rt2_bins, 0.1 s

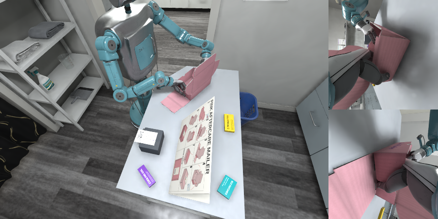R 497 -93 20, 73 -17 -66, 14 99 -10, 0, tips 15 37 124, 20 50 125, 3 47 123. L 570 102 41, 55 -21 -81, 31 95 -3, 31, tips 17 -37 122, 21 -85 126, 4 -80 125. Base. Camera 786 -758 833, -35 48 -81, 86 50 -8

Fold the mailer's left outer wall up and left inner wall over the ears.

0 128 128 128 128 128 128 254 128 128 128 128 128 128 128 128 128 128 128 128 128 128 128 213 128 128 128 128 128 128 128 128 128 128 128 128
